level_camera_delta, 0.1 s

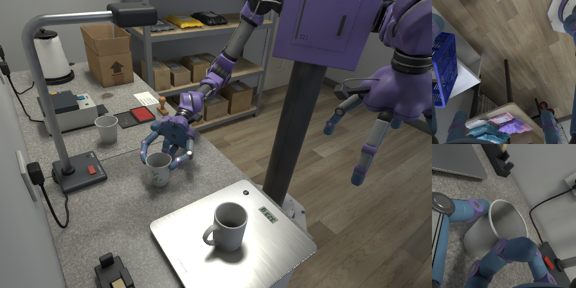R -126 563 650, -27 24 -93, -96 0 28, 63, tips 0 -40 178, 139 0 161, 0 43 180, 26 0 113. L 372 331 471, 16 99 5, -73 8 68, 195, tips 0 110 179, 110 0 179, 0 -110 179, -110 0 179. Camera 642, 5 60 80, 100 -8 0

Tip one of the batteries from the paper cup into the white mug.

R500503500500500500485t500510497i500500500m500487496r500500500 L500500500
